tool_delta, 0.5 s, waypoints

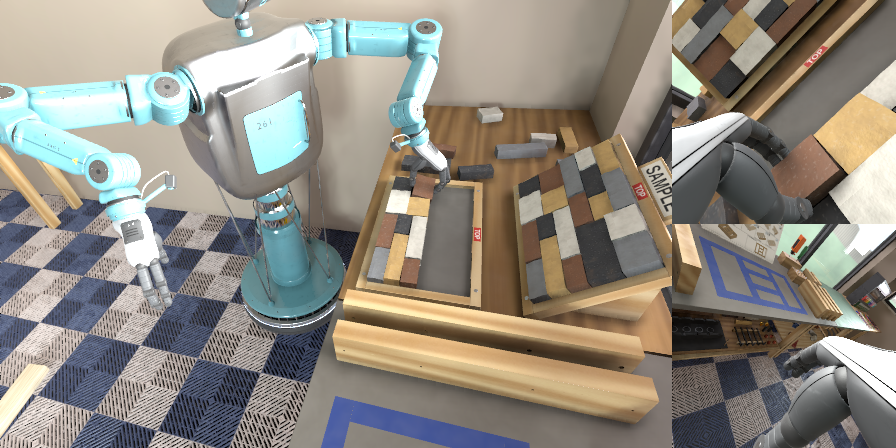R -394 551 487, 0 100 0, 32 0 -95, 96, tips 15 -12 123, 21 106 124, 4 106 125. L 187 678 886, -20 98 6, -94 -21 28, 50, tips 15 -14 124, 22 -78 125, 4 -79 125. Base. Camera 715, -7 67 74, 100 10 0

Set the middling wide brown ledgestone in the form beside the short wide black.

L500500504500500500486t501492499i500505500m500504499 B500500500
